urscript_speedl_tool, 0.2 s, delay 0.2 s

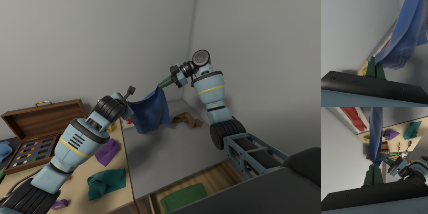R 4 270 529, -82 57 5, 12 25 -96, 3. L -162 353 488, 1 52 85, 62 66 -41, 2. Base. Head -17 37. Camera 1457, 0 60 80, 100 0 0

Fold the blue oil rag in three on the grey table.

speedl(in_tool([0.038, -0.016, 0.018, -0.05, 0.04, -0.34]), a=5) # right
rq_move(248) # right
speedl(in_tool([0.004, -0.048, -0.028, -0.14, -0.13, 0.43]), a=5) # left
rq_move(248) # left
set_base([0.000, 0.000, 0.00])
set_head([0.00, 0.00])
